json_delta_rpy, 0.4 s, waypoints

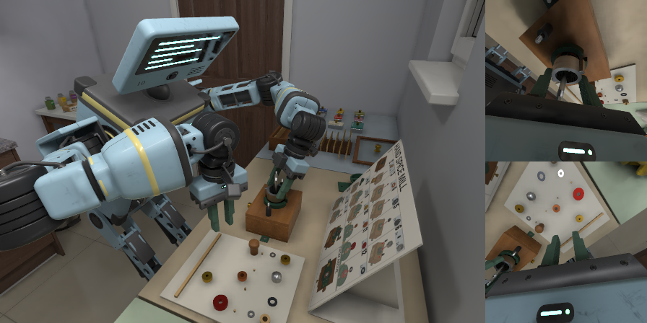R 467 -252 182, 0 0 -100, -50 -87 0, 25. L 510 0 122, -33 -19 -92, 70 -70 -11, 52. Base. Camera 704 -645 577, -37 80 -48, 91 41 -3

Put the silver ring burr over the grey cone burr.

{"right": {"position": {"x": -0.2, "y": -0.2, "z": 0.1}}, "left": {"position": {"x": 0.0, "y": -0.8, "z": -5.1}, "rotation": {"roll": 0.0, "pitch": 0.0, "yaw": -1.0}, "grip": 0.39}}
